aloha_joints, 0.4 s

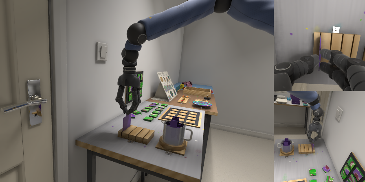R joints 122 7 -128 93 -55 30 -31, 797 47 125, 0 -1 -100, -91 -42 0, 0, tips 0 -10 177, 15 10 179, -15 11 178. Torso joints 582. Camera 213 521 359, 73 -66 -18, -66 -75 6
[2.133, 0.126, -2.237, 1.625, -0.966, 0.523, -0.533, 0.00, 0.000, -0.010, 0.177, 0.015, 0.010, 0.179, -0.015, 0.011, 0.178, 0.582]

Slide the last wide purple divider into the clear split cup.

[2.157, 0.131, -2.225, 1.626, -0.981, 0.547, -0.539, 0.00, 0.000, 0.002, 0.171, 0.015, 0.000, 0.175, -0.015, 0.003, 0.175, 0.582]
